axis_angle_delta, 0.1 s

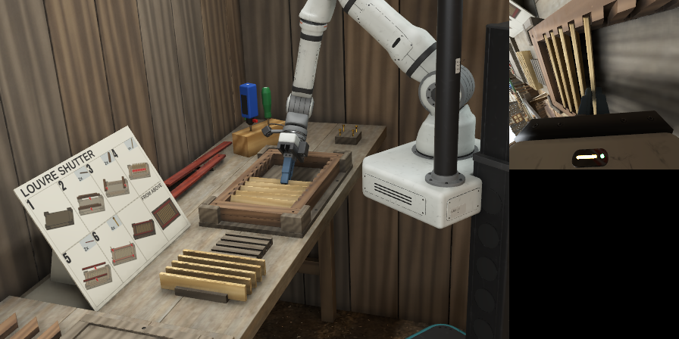R 361 293 46, -36 53 -77, 43 -63 -64, 7. Base. Camera -1087 1289 769, 79 -49 -36, -55 -83 -7

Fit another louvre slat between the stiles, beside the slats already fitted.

position: 0.0 0.0 0.0; rotation: 0.85 -0.53 -0.08 0.1; gripper: 2.2
base: 0.0 0.0 0.0
